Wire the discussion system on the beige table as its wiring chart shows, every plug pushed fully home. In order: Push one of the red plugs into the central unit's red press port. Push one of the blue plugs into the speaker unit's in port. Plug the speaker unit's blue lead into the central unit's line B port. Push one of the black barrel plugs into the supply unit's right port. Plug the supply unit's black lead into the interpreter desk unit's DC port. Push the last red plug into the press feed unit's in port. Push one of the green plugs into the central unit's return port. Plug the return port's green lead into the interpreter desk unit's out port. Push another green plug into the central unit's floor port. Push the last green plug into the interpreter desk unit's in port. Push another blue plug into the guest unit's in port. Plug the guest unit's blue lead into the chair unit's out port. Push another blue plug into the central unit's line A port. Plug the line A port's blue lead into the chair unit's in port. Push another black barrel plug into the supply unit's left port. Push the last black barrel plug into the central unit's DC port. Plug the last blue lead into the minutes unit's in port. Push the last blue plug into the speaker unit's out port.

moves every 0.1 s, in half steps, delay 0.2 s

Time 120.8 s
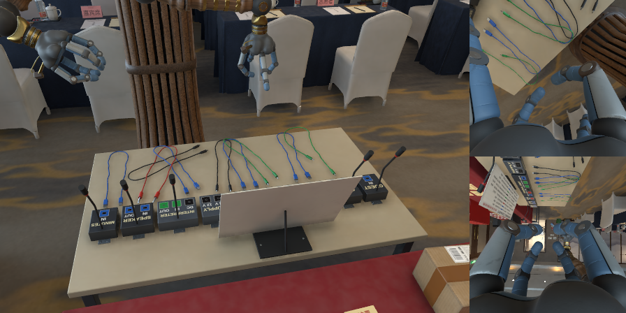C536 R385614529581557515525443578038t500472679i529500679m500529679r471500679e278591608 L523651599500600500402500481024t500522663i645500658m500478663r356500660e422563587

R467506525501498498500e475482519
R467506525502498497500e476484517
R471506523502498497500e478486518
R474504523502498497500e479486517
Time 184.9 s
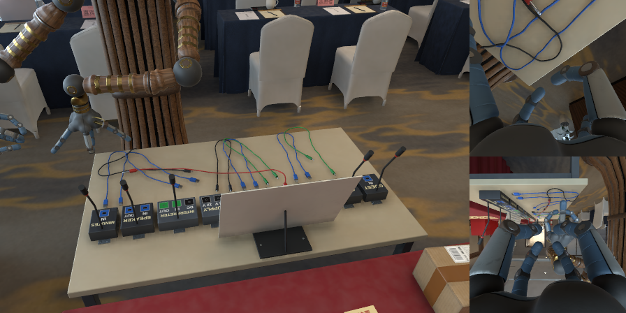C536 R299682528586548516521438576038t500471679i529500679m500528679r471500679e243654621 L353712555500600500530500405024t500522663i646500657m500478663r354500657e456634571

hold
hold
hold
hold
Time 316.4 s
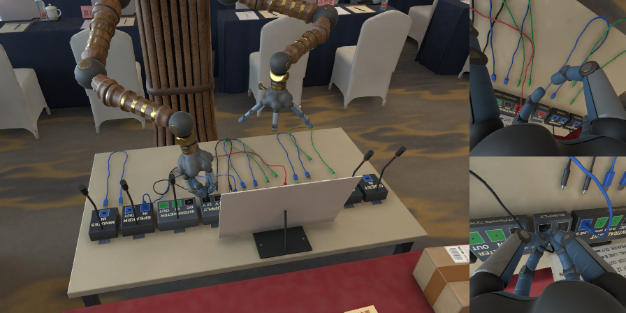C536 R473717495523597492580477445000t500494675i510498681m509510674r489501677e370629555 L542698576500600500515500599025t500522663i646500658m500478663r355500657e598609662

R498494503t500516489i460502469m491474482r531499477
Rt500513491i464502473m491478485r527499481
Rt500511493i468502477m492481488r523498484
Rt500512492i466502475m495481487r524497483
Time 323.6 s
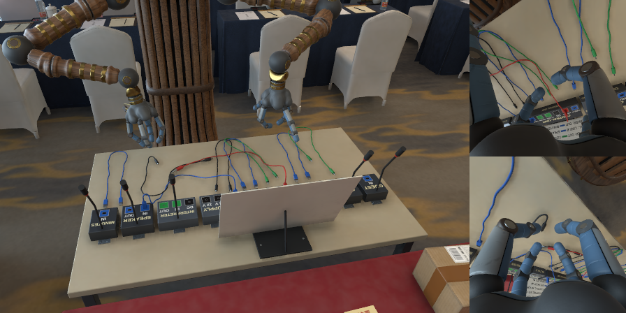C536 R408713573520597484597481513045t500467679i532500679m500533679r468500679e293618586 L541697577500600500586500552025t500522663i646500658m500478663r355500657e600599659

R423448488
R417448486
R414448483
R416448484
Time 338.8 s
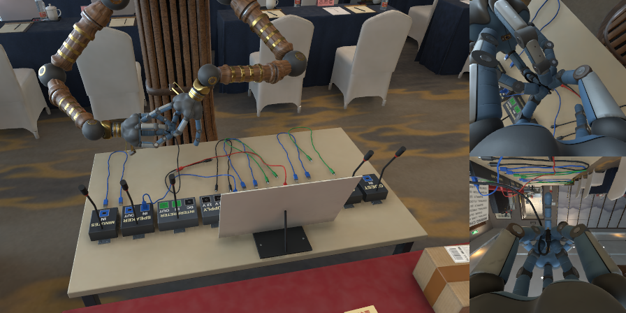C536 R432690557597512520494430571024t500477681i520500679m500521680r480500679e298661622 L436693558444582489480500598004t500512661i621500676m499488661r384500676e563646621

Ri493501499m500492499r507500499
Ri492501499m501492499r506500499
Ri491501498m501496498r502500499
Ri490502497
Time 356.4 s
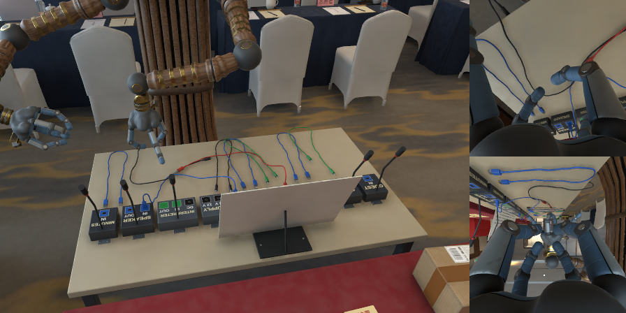C536 R339682536586549517520438576038t500471679i528500678m500529679r471500679e271619624 L408709559500600500589500545024t500522663i646500658m500478663r355500658e507617575

L446490546499536502500e445494492
L451500543500532503500e450498496
L463522534502524501500
L476548524500516500500
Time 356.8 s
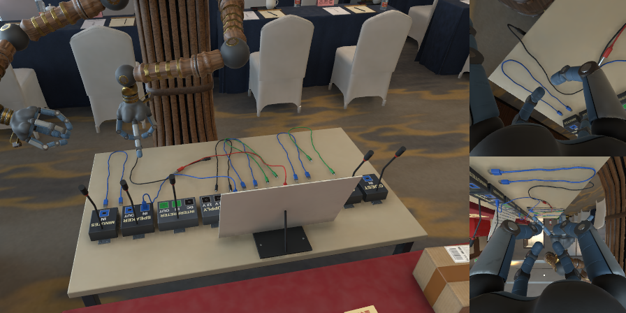C536 R339682536586549517520438576038t500471679i528500679m500529679r471500679e271619624 L395707569500600499598500519024t500522663i646500658m500478663r355500658e496616574

L487574513
L496576505e484540513
L502542504
L502508501499500502500
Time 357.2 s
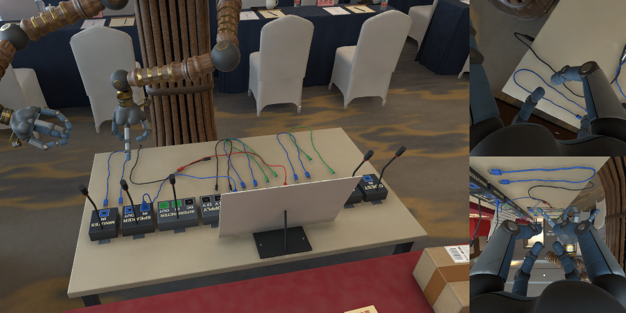C536 R339682536586549517520438576038t500471679i528500678m500529679r471500679e271619624 L390720573501600500600499509024t500522663i646500658m500478663r355500658e491623576

hold
hold
L502524514500492500500t500499499m500501499
L502548527500486500500t500497498i498500502m500505497r501500500
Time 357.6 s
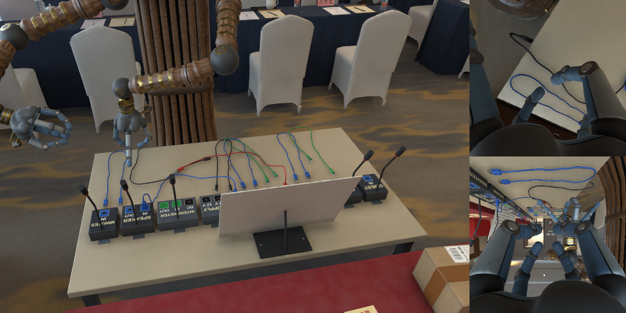C536 R339682536586549517520438576038t500471679i528500679m500529679r471500679e271619624 L390723573500600500600500509024t500522663i646500658m500478663r355500658e491624576

L502552527500486500500t500498500i501500500m500503500r499500499
L501542521499488502500t500498499i499500501m500504498r499500499e491526511
L502536514499492502500t500494497i496500504m500508495r501500500
L503528510t500499500i499500500m500501500r497500497
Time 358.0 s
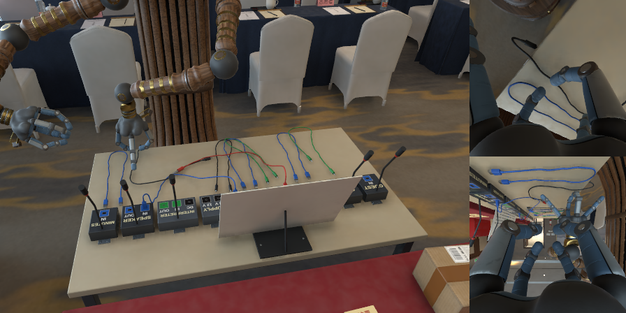C536 R339682536586549517520438576038t500471679i528500678m500529679r471500679e271619624 L390732577500600500598500518019t500519662i646500657m500481662r357500661e490631579

L502514507t500498499i499500500m500503499r499500499
Lt500503503i504500497m500496504r495500496
L502498501t500502502r495500496
Lt500499501m500500502r494500495
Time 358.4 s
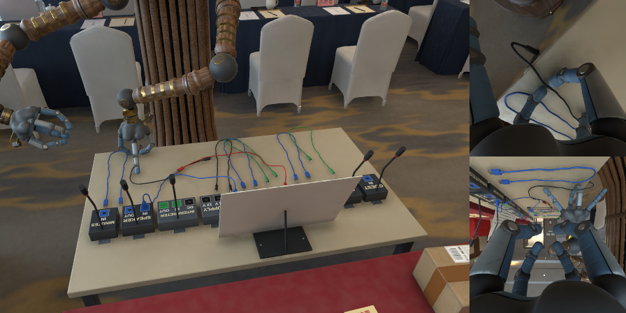C536 R339682536586549517520438576038t500471679i528500679m500529679r471500679e271619624 L390737579500600500598500520012t500516661i643500660m500485660r360500663e489633580

Lt500495500m500504500
Lm500505500
Lt500495500m500505500
Lt500495500m500505500
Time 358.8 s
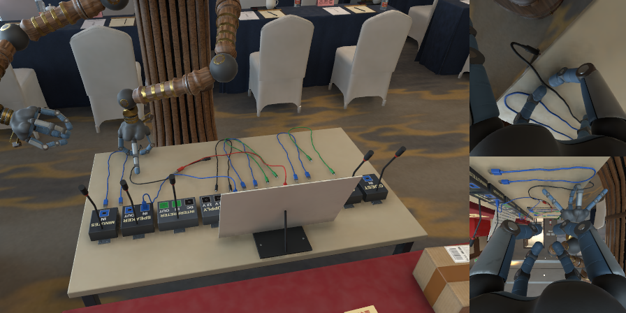C536 R339682536586549517520438576038t500471679i528500679m500529679r471500679e271619624 L390737579500600500598500520010t500515663i646500657m500485663r355500658e490633580

Lt500495500m500505500
Lt500495500m500505500
Lt500495499m500506500
Lt500497498m500505497r499500499
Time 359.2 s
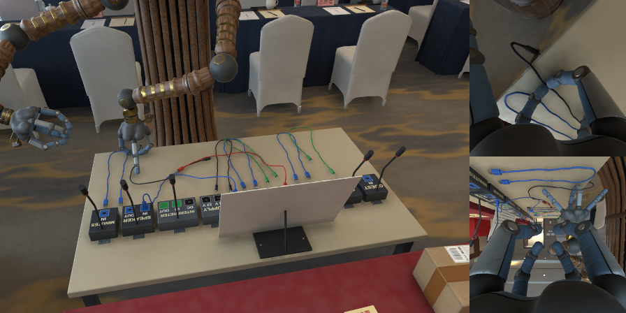C536 R339682536586549517520438576038t500471679i528500678m500529679r471500679e271619624 L390737579500600500598500520001t500510664i646500657m500489664r355500659e490633580

Lt500491493i495500504m500513490r502500502
Lt500486488i493500506m500520483r506500505
Lt500485487i492500506m500522481r509500507
L500496503i492500506m500521482r509500507
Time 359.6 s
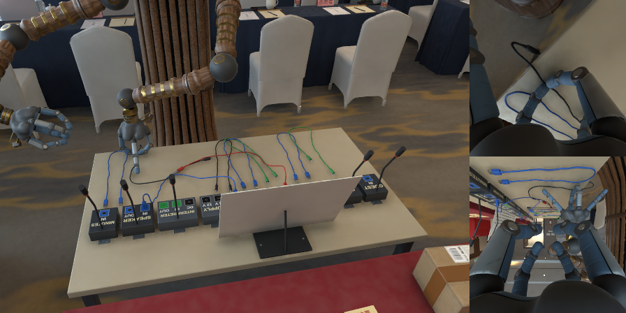C536 R339682536586549517520438576038t500471679i528500679m500529679r471500679e271619624 L390737579500600500598500520000t500509664i645500658m500490664r356500659e490633580

L500484510t500488490i492500506m500519484r508500506
L498470519i492500505r508500506
L496458528i492500505r508500505
L496450535i492500505e495480491
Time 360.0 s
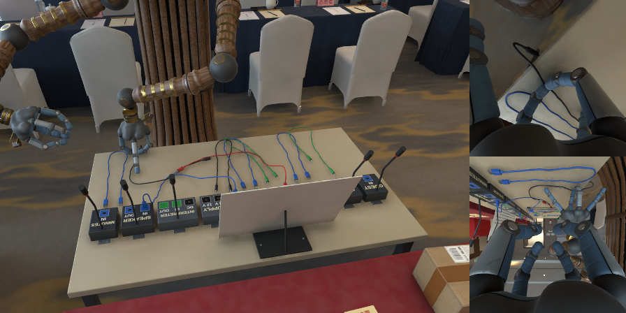C536 R339682536586549517520438576038t500471679i528500678m500529679r471500679e271619624 L390736580500600500598500520000t500506662i635500666m500493662r366500667e490633580

L499440530i492500505e497472488
L504432521i491500505r505500503e503468487
L513434506i492500504r505500503
L527446491501502498500
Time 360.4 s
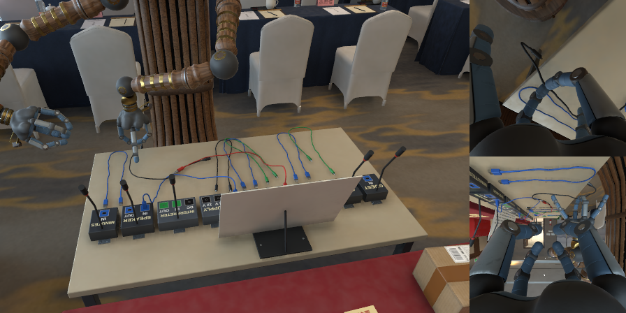C536 R339682536586548517520438576038t500471679i528500679m500529679r471500679e271619624 L389725585500600499598501520000t500506662i625500673m500493663r374500672e490628578

L544466476501504498500i496500502
L557484466501504498500
L565496460500506500500e558484500
L569504458500506500500e562484503
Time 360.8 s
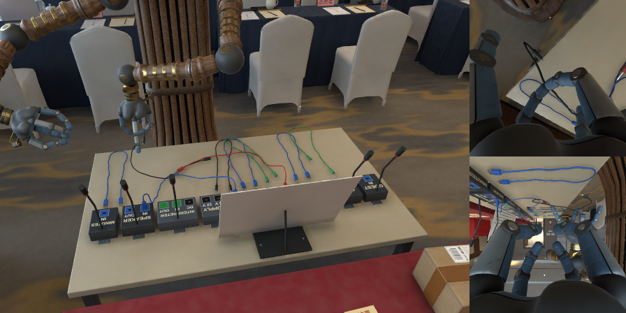C536 R339682536586548517520438576038t500471679i528500679m500529679r471500679e271619624 L395714584500600500598500519000t500506662i617500676m500493663r378500675e497622576

L570506456501506498500e559488506
L569508455501506498500e557492509
L559518457500506500500e544496509
L543530462500506500500e525504507
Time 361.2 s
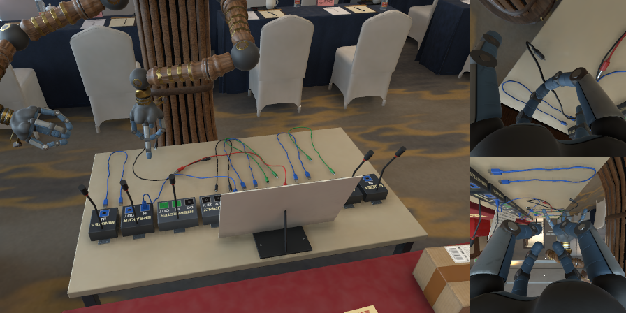C536 R340682536586549517520438576038t500471679i528500678m500529679r471500679e271619624 L410714574500600500599500514000t500506662i616500677m500493663r378500675e511619576

L519542466498508499500e499514504
L498550473498508499500e479520501
L479548478e462526500
L468542482500502500500e454524500
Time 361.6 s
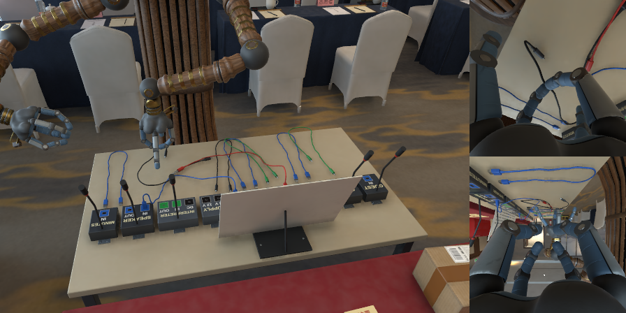C536 R339682536586549517520438576038t500471679i528500678m500529679r471500679e271619624 L419722564500600500600500508000t500506662i616500677m500493663r378500675e516621578

L460536486e450522499
L460530489t500488490e450520499
L477518494t500493493i508500496m500513488r494500496e470512499
L493504499t500502498i517500491m500501496r483500489
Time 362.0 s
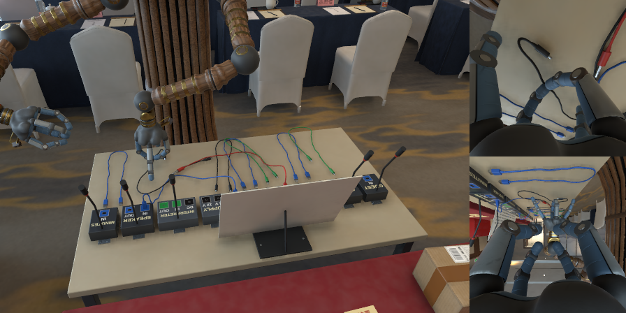C536 R339682536586549517520438576038t500471679i528500678m500529679r471500679e271619624 L412731560501600501600499506000t500506662i616500677m500493663r378500675e508625578

Lt500509500i528500482m500492500r482500488
Lt500510501m500490501r486500490
L502498501499500502500t500508502m500491502r492500493
Lt500503501i505500496m500496501r494500494
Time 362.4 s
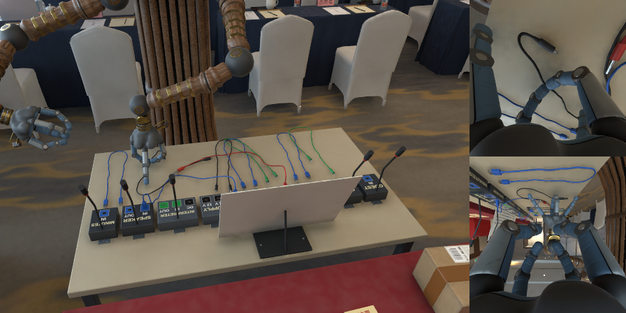C536 R339682536586549517520438576038t500471679i528500678m500529679r471500679e271619624 L409733559500600501600499506000t500510661i633500668m500490661r364500666e505627578

Lt500499500r495500496
L502492504t500502500m500497500
L502456504t500504500m500496500
L502420501i502500498r496500496
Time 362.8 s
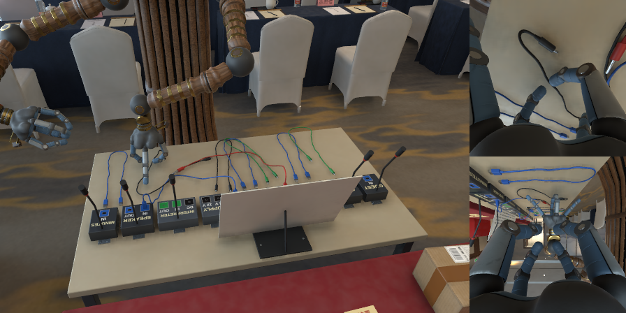C536 R339682536586549517520438576038t500471679i528500678m500529679r471500679e271619624 L409733559500600500600500506015t500517663i645500659m500483663r359500662e505627578

L505414504e513456487
L509428507500496500500t500501500e511460489
L513448513500484500500r496500496
L518468516500472500500i503500497
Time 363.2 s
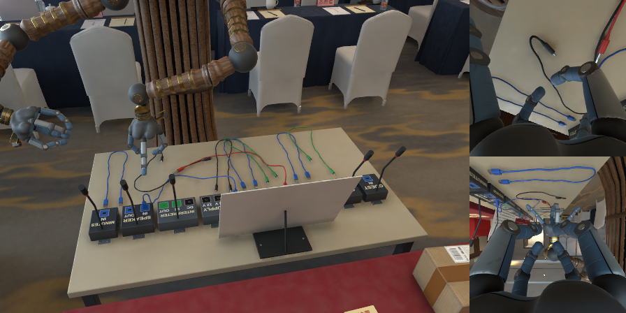C536 R339682536586548517520438576038t500471679i528500678m500529679r471500679e271619624 L409720559500600500600500506022t500521663i644500659m500479663r357500660e508620576

L524484519501466498500
L525494520501466498500
L527498521500468500500e521510509
L524498521500470500500e521508509
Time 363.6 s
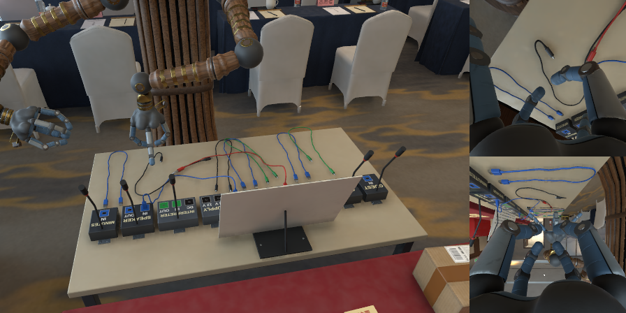C536 R339682536586548517520438576038t500471679i528500679m500529679r471500679e271619624 L414712563500600500596500528023t500522663i644500660m500479663r357500660e515618577

L514498514500480500500e509506505
hold
hold
hold
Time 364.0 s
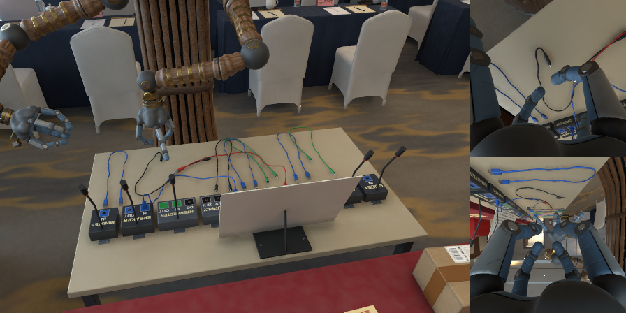C536 R340682536586549517520438576038t500471679i528500679m500529679r471500679e271619624 L417712566500600499589501545023t500522663i644500660m500479663r357500660e519619578

hold
hold
hold
hold
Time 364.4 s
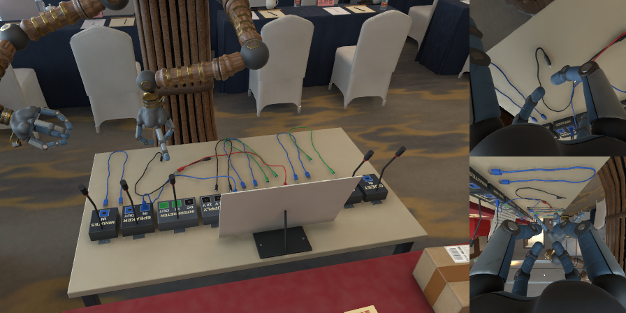C536 R339682536586549517520438576038t500471679i528500678m500529679r471500679e271619624 L417712566500600500589500545023t500522663i644500660m500479663r357500660e519619578

hold
hold
hold
hold
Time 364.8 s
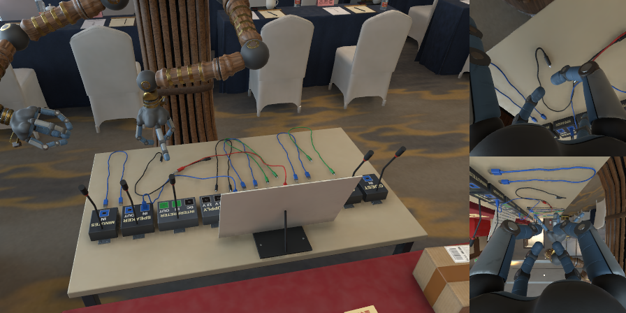C536 R339682536586549517520438576038t500471679i528500679m500529679r471500679e271619624 L417712566500600500589500545023t500522663i644500660m500479663r357500660e519619578

hold
L504502501500514500500
L506508502500528500500
L506510502500534500500
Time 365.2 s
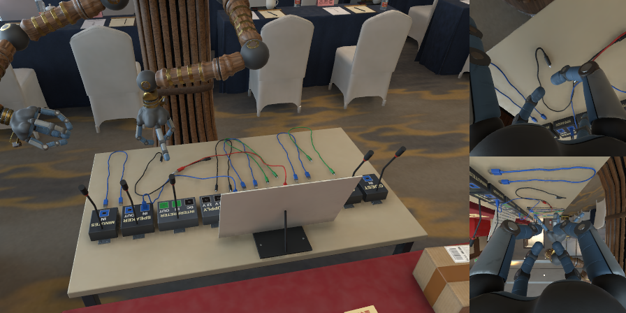C536 R339682536586549517520438576038t500471679i528500678m500529679r471500679e271619624 L417712566500600500590500543023t500522663i644500660m500479663r357500660e519619578

L503510502500534500500
L503520502500530500500
L503536502500524500500e490508500
L503552502500514500500e488518503
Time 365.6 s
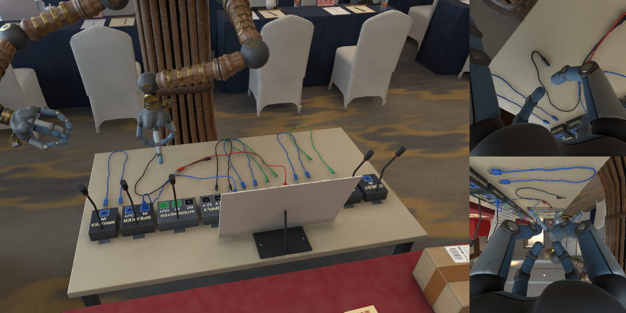C536 R339682536586549517520438576038t500471679i528500678m500529679r471500679e271619624 L418715565500600500598500519023t500522663i644500660m500479663r357500660e518619578

L503562502e487530507
L502566504e487536510
L502562501e487536510
L502552501e488530509
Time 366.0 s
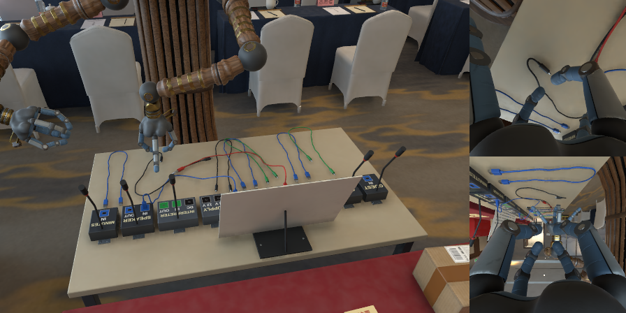C536 R339682536586549517520438576038t500471679i528500679m500529679r471500679e271619624 L419727566501600500599499510023t500522663i644500660m500479663r357500660e516624579

L500540503e491522508
L500520503
hold
Lm499499501
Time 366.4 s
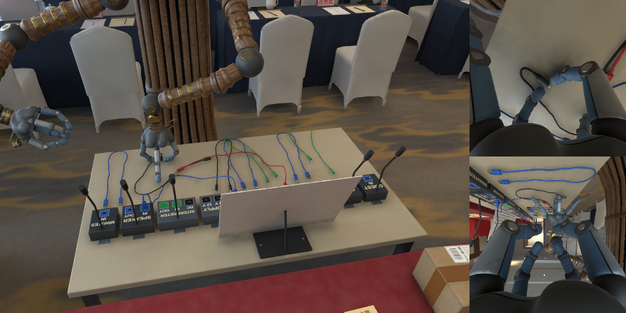C536 R339682536586549517520438576038t500471679i528500678m500529679r471500679e271619624 L418738565500600500599500510022t500521662i644500660m500479662r357500660e514629581

Lt500498501i502500498m500502501r497500497
Lt500496501m500504501
Lt500496500
Lt500495500m500505500
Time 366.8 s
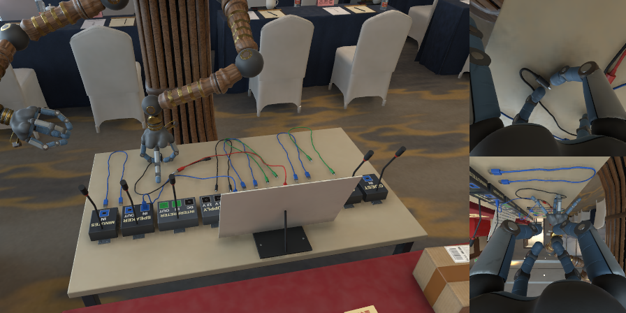C536 R339682536586549517520438576038t500471679i528500678m500529679r471500679e271619624 L418738565500600500599500510020t500520662i643500660m500480662r357500661e514629581

Lt500496500m500505500
Lt500496501
Lt500501500m499500500
Lt500494496i501500499m500510494r498500498
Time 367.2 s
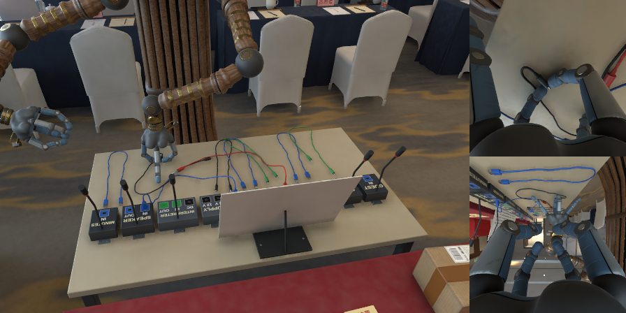C536 R339682536586549517520438576038t500471679i528500679m500529679r471500679e271619624 L418738565500600500599500510009t500514662i643500661m500486662r358500661e514629581

Lt500488490i498500502m500519485r502500501
L503502502t500483487i494500505m500525479r505500504
L503498502i492500506r507500505
L503484502i492500506r508500506
L502466504i494500504r507500505
